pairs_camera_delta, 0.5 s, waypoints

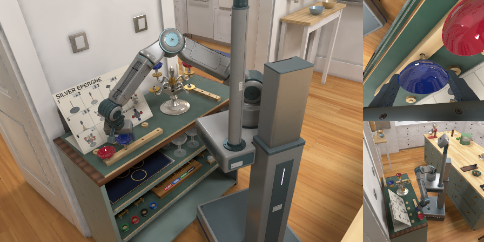R -256 77 1262, 6 53 84, -100 5 4, 77. Base. Camera 839, -7 -83 -55

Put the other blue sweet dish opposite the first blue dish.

position x=+123 y=-152 z=+42 rotation rx=+0.8 ry=+5.0 rz=+4.0 grip=-10
